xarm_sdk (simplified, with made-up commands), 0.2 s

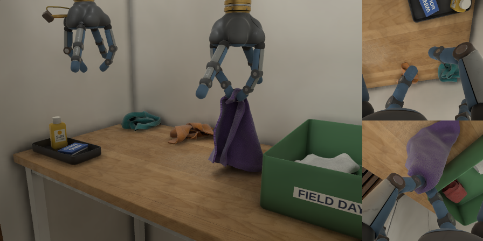R 500 -216 226, 0 0 -100, -9 -100 0, 4, tips 0 -7 178, 146 0 157, 0 16 180, -146 0 158. L 469 220 275, 8 0 -100, -50 87 -4, 36, tips 0 28 179, 146 0 158, 0 -28 179, -145 0 158. Base. Camera -181 -481 339, 83 50 -25, 52 -86 0
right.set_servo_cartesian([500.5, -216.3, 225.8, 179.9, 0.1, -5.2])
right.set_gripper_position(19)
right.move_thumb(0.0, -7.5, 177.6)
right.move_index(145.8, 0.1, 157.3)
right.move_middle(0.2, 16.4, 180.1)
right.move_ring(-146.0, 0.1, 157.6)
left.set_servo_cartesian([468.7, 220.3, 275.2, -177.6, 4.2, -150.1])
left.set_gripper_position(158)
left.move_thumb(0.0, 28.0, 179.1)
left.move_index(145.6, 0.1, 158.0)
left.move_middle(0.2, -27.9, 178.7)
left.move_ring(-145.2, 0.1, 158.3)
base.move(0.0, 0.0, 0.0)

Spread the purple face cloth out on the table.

right.set_servo_cartesian([500.0, -216.3, 226.3, 179.9, 0.1, -5.2])
right.set_gripper_position(0)
right.move_thumb(0.0, -3.4, 175.5)
right.move_index(145.7, 0.1, 157.5)
right.move_middle(0.2, 9.3, 176.7)
right.move_ring(-146.3, 0.1, 157.3)
left.set_servo_cartesian([468.6, 220.3, 275.5, -177.5, 4.2, -150.1])
left.move_thumb(0.0, 27.8, 179.0)
left.move_index(145.9, 0.1, 157.7)
left.move_middle(0.2, -28.2, 178.8)
left.move_ring(-145.7, 0.1, 158.1)
base.move(0.0, 0.2, 0.0)
